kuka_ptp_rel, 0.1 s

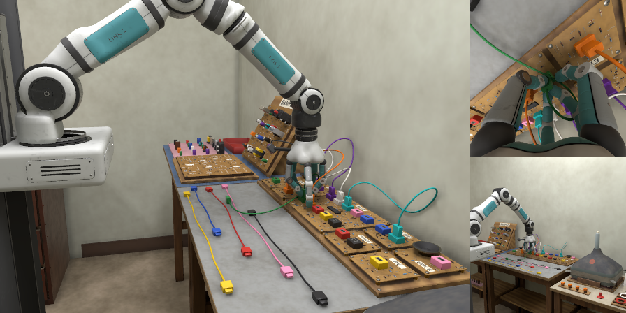R joints -3 47 86 2 45 3, 674 39 48, 4 2 -100, 100 -1 4, 5, tips 0 -13 144, 28 -5 141, 4 8 139, -6 8 140, -72 -21 148. Torso joints 623. Base. Camera 237 -888 373, 24 95 -22, 97 -24 0

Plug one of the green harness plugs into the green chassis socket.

PTP_REL {A1 0.00, A2 0.26, A3 -0.05, A4 0.01, A5 -0.20, A6 -0.01}
GRIP(26.3)
